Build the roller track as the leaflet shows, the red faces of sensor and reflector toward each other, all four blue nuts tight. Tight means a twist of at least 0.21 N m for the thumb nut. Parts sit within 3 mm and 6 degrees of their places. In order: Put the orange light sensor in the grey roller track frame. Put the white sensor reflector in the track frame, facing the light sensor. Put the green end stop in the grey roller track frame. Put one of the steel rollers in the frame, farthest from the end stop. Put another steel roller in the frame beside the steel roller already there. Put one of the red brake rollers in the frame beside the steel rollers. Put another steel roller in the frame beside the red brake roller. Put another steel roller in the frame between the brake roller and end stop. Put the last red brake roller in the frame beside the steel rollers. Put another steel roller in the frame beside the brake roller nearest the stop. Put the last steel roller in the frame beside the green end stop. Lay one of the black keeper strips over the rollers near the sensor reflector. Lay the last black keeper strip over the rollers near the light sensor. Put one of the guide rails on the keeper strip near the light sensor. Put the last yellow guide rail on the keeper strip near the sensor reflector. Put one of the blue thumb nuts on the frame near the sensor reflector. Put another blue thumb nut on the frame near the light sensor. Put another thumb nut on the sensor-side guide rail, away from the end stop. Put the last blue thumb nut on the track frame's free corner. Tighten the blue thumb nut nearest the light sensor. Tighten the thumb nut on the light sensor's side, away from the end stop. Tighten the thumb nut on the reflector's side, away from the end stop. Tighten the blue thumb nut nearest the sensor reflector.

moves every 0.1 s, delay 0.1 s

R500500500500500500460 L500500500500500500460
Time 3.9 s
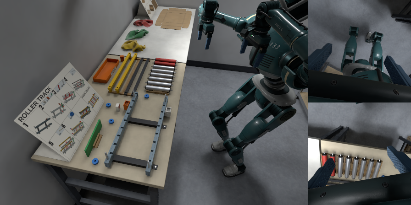C545 R575641514500600500518500402110e587619580 L611624445500600500483500598110e629584373

R497500506500503500460 L497503494500500500460
R492500516501507500460e510495513 L493507485500500500460
R486501528502513501460e519486521 L487513474500500500460
R480501540503518501460e526483527 L482518463500500500460
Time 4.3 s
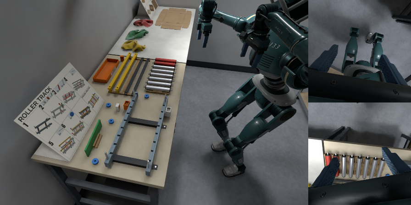C545 R571641520499600501507501400080e591616585 L608627439500600501483499598078e631588369

R476501548504522502466e528484526 L479521455500500500467
R473501553504524502500e528488524 L477524450
R473501553504525503500e523495519 L476524449
R474502553504524503500 L475524449499500500500
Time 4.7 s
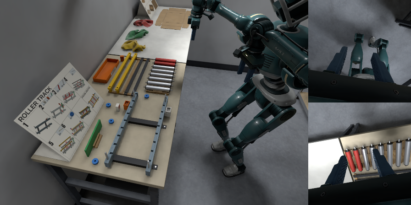C545 R561641542498600507473506404046e603612595 L598637419500600501483499599045e638601357

R477502546503521503500 L475525449
R482502536503517502500 L475525448
R488501525503512502500 L476524449
R492500516502507502500 L476523451e510511494
